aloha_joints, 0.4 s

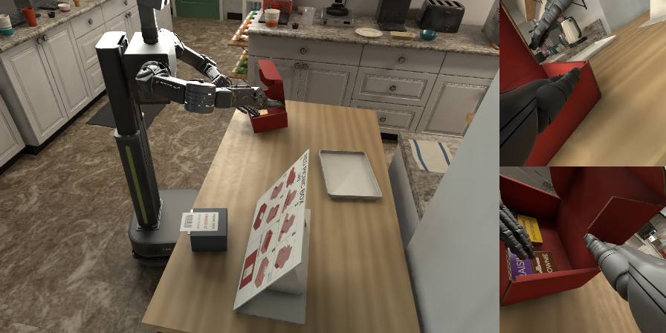R joints 112 55 -126 113 82 -21 16, 526 -149 993, 13 14 -98, 68 71 19, 24, tips 47 87 62, 22 120 82, 2 129 86, -15 120 85, -33 103 71. L joints 43 38 -73 126 16 -52 62, 425 -32 907, 12 -39 -91, -82 48 -32, 25, tips 47 -87 62, 22 -121 81, 4 -129 86, -16 -120 83, -35 -103 72. Torso joints 733. Base. Camera 310 -1421 1757, 9 77 -63, 100 -9 3
[0.746, 0.655, -1.274, 2.192, 0.274, -0.913, 1.077, 0.31, 0.047, -0.087, 0.062, 0.022, -0.121, 0.081, 0.004, -0.129, 0.086, -0.016, -0.120, 0.083, -0.035, -0.103, 0.072, 1.958, 0.968, -2.207, 1.970, 1.437, -0.373, 0.277, 0.30, 0.047, 0.087, 0.062, 0.022, 0.120, 0.082, 0.002, 0.129, 0.086, -0.015, 0.120, 0.085, -0.033, 0.103, 0.071, 0.733, 0.000, 0.000, 0.000]

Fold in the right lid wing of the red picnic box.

[0.747, 0.654, -1.278, 2.178, 0.292, -0.902, 1.075, 0.29, 0.047, -0.087, 0.062, 0.023, -0.117, 0.085, 0.004, -0.128, 0.085, -0.016, -0.120, 0.083, -0.033, -0.102, 0.072, 1.796, 0.793, -1.992, 2.045, 0.761, -0.754, 1.209, 0.31, 0.047, 0.088, 0.062, 0.024, 0.122, 0.080, 0.004, 0.128, 0.086, -0.015, 0.122, 0.081, -0.033, 0.103, 0.071, 0.734, 0.000, 0.000, 0.000]
